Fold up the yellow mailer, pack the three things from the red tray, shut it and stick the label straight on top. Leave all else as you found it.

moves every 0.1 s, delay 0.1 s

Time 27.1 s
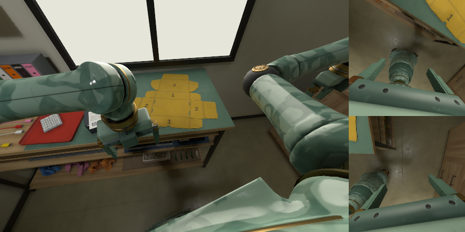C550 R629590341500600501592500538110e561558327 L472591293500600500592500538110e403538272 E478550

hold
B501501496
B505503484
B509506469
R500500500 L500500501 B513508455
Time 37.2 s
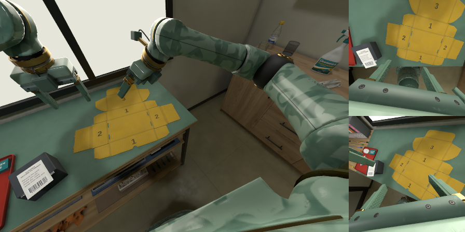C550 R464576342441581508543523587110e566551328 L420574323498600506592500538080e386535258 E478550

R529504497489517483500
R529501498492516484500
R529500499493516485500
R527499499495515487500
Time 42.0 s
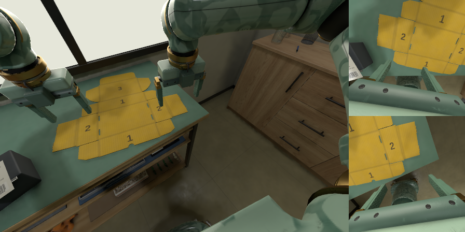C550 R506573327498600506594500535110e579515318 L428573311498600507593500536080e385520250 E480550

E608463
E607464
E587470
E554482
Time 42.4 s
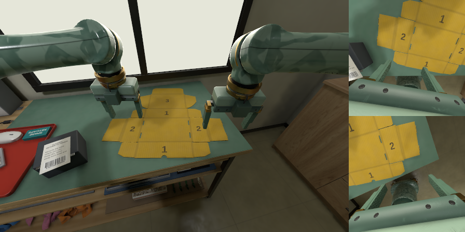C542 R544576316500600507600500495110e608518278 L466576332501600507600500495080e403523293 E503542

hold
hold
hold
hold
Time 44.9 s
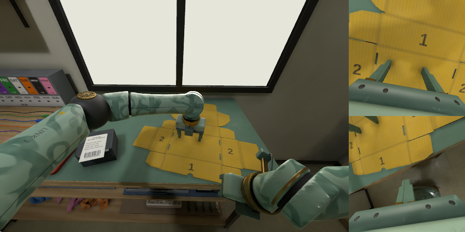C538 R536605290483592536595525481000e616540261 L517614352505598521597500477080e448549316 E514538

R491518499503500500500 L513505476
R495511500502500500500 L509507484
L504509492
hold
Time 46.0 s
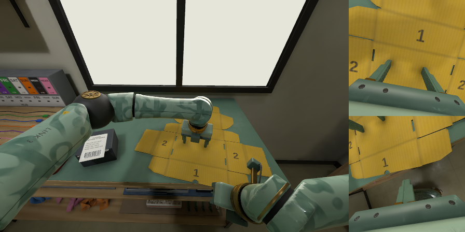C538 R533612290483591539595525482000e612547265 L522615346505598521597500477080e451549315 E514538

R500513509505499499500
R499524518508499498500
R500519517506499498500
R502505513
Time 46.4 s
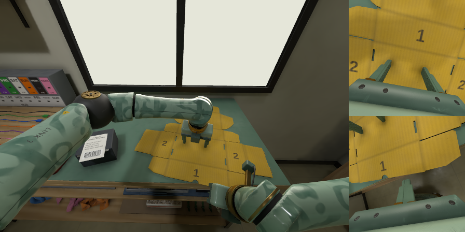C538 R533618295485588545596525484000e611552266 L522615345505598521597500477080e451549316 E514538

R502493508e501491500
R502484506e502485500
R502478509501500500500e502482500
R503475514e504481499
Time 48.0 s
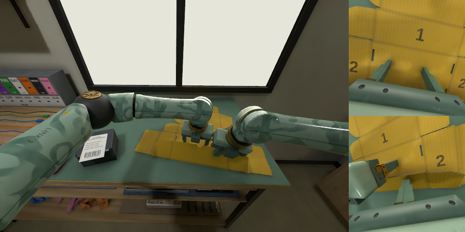C538 R539606326480594529595525483000e608542270 L522615346505598521597500477080e451549316 E514538

R501507502
hold
R500506501499500500500
hold
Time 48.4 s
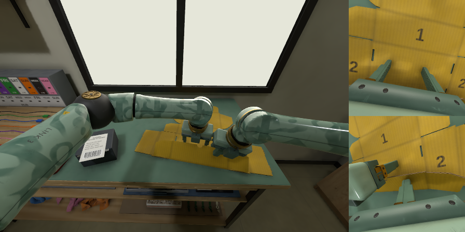C538 R540607326480594529595526483000e609543269 L522615346505598521597500477080e451549316 E514538

hold
R498495489502500499500
R496487476505501499500
R496489468507501499500
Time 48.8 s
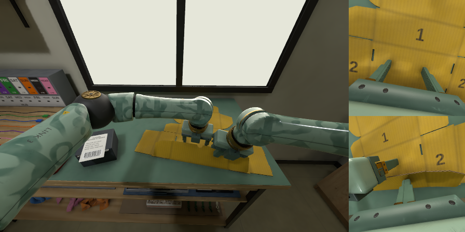C538 R539605323481593532595525483000e609542268 L522615345505598521597500477080e451549315 E514538

R497495466508501499500
R502502465507501499500
R509508465504501499500
R518512470
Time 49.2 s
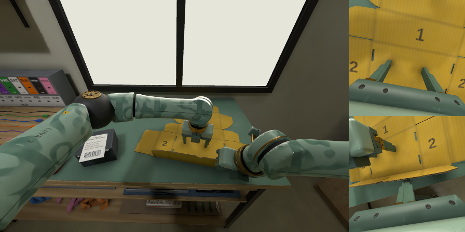C538 R539603308483589542596525485000e615540263 L522615345505598521597500477080e451549315 E514538

R526514478498499501500
R529516491496499502500
R530517504495499502500
R529512515
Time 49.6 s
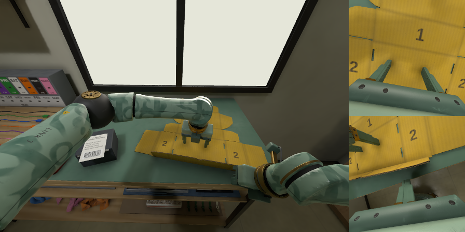C538 R550610301481590539595526485000e624544252 L522615345505598521597500477080e451549316 E514538

R527506522498500500500
R518499529497500500500
R508494533495499501500e490491517
R496493531491499502500
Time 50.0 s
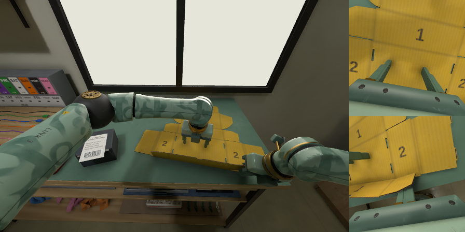C538 R560612311480592534595527484000e626545248 L522615345505598521597500477080e451549316 E514538

R488493527486499502500
R483494520484498503500
R481496513484498504500
R478499507484498504500
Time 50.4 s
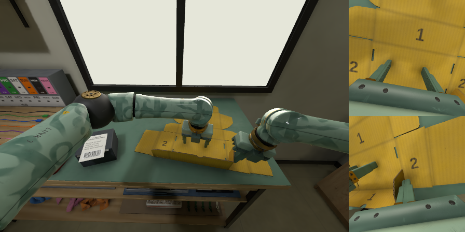C538 R554609321475596514594527481000e617541260 L522614345505598521597500477080e451549315 E514538

R475501503487498503500
R471504495493499502500
R471507488
R482506490499500500500
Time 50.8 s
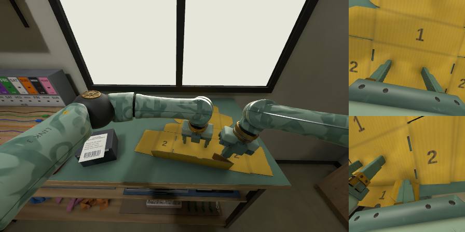C538 R543610321472596498594527479000e607541270 L522614345505598521597500477080e451549315 E514538

R497502497500500500500
R516496506502500500500
R530491511505501499500
R534493506510502498500
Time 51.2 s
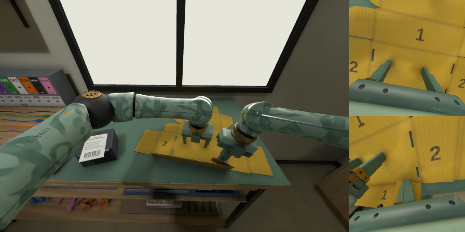C538 R545609321472596500594527479000e607542270 L522614345505598521597500477080e451549315 E514538

R531498499514502497500
R528502501513501497500
R528503509510501497500
R529505521503501496500e500500500
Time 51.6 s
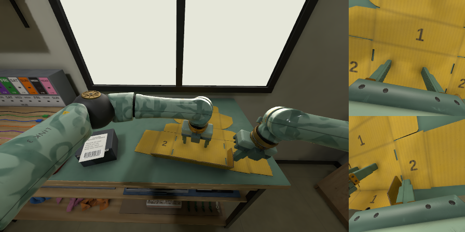C538 R558609322476595518594527482000e617541260 L522614345505598521597500477080e451549316 E514538

R529505532496500494500
R528505539492500492500
R527505540490500491500
R526505539490500491500
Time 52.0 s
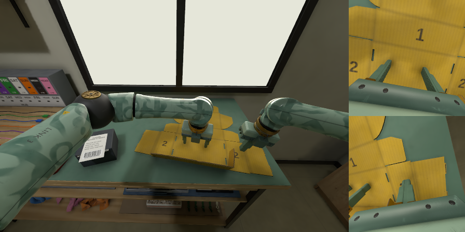C538 R571611336485598512597517480000e613542265 L522615345505598521597500477080e451549315 E514538

R524504536491500491500
R516502524495500494500
R505501510498500497500
hold
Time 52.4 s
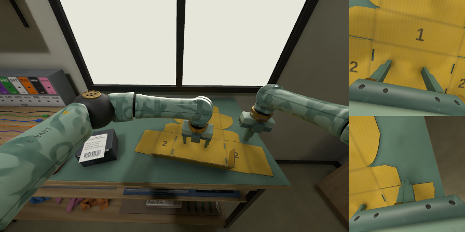C538 R579612349494600501598506479000e596545278 L522615345505598521597500477080e451549315 E514538

hold
hold
hold
R501505506500499500500
R502510511
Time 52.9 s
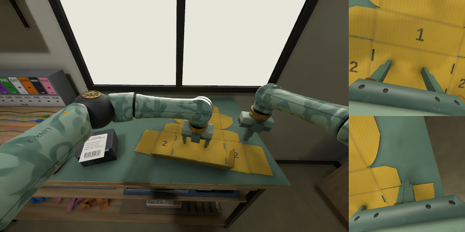C538 R579612349495600501598505479000e595545278 L522615345505598521597500477080e451549315 E514538

R499510509500499500500
R497506504
R495503502
R494502501
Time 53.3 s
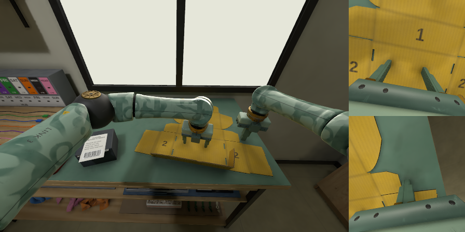C538 R579615352495600501598505481000e589548281 L522615345505598521597500477080e451549315 E514538

R495502501
hold
hold
R498497501500500501500
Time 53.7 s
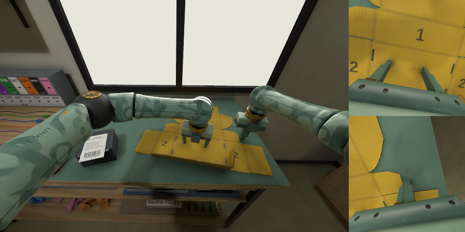C538 R578615353496600501598505481000e588549281 L522615345505598521597500477080e451549316 E514538

R497492501500500502500
R496486501501500506500
R494484501502500510500
R492484502503500514500
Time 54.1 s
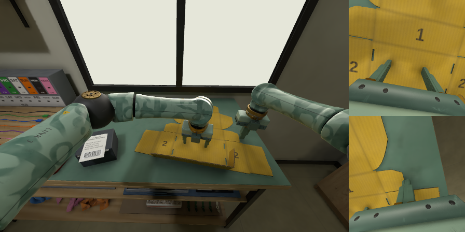C538 R576612353491600502598509481000e589547281 L522615345505598521597500477080e451549315 E514538

R488485503503500515500
R481486504502500512500
R473487506501500507500
R468492507500500501500e484493507
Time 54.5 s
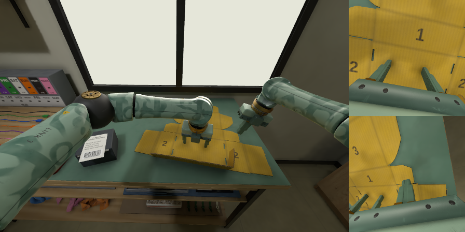C538 R571605354472596506594528482000e593547279 L522615345505598521597500477080e451549316 E514538

R467498507500500497500e478494510
R468507507499500495500e472500510
R471515506499500495500
R476522505499500494500
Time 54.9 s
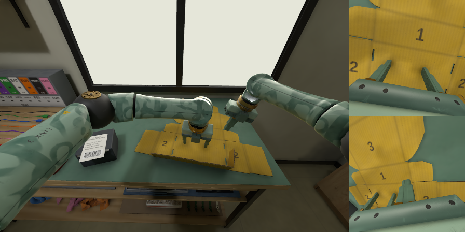C538 R557604357474597505595526482000e583545283 L522615345505598521597500477080e451549316 E514538

R481525504499500495500
R490517502500500497500
R499504500
R510486499
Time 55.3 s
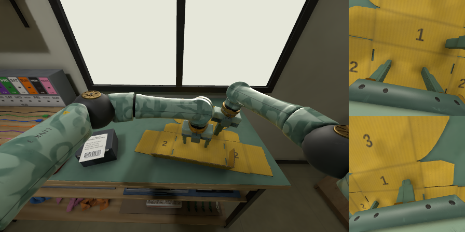C538 R549613358481598504596519481000e573550286 L522615345505598521597500477080e451549315 E514538

R520474497500500502500
R529475494
R534481493500500500500 L500507498
R526479492502500497500e528482489 L500497498
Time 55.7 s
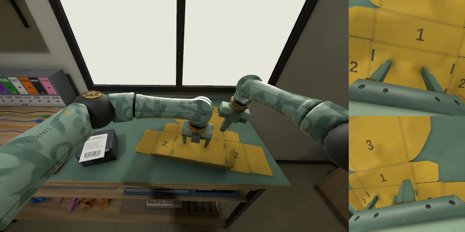C538 R557605357480598504596521481000e581545284 L522615345505598521597500477080e451549316 E514538

R514472491504501494540e526474488 L498485498499500500460
R498472488506501491500 L492469498498500497460
R484479485507501490500 L485462496496500494460
R473489483508501490500 L479462495495499493473
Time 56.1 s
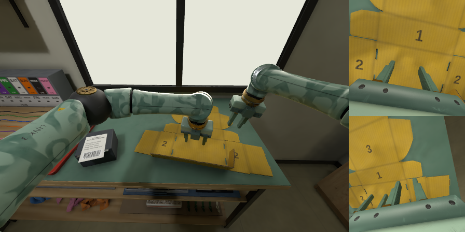C538 R563594353488599510597514481040e592536279 L521608344506598519597498477047e448545316 E514538

R468496482508501491540 L476464493494499492462
R469501484506500493500 L475471486494500492500
R471504487504500495500 L474478478494500493500
R475508491502500497500 L475487470495500495500
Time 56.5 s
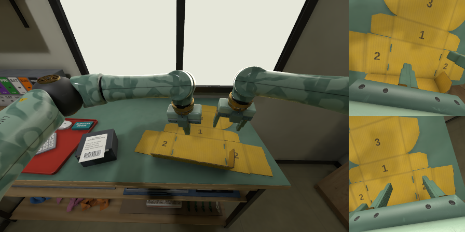C538 R551592346502598522598502481080e593528277 L511593341518598512596485478000e432539315 E514538

R479511494 L475493464496500496500
R480512495 L476497461496500496500
R480514496 L476500461496501496500
R482518497 L477505464497501497500
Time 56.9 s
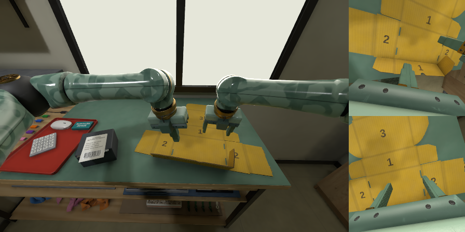C538 R541596343505597524598500481080e588528280 L501589326525597507595476479000e415538312 E514538

R486523498 L478511468
R490527499 L481518474498500500500
R493529500 L485522481
R496526500e494513504 L489525489499500500500
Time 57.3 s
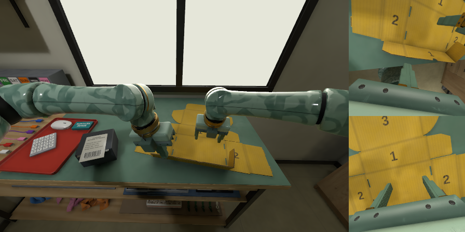C538 R535606342505597524598500481080e583533282 L492594313528596504594473479000e404541307 E514538

R498521500 L492526495
R499515500 L494526500
R499511499 L496524503
R500501500 L502490498
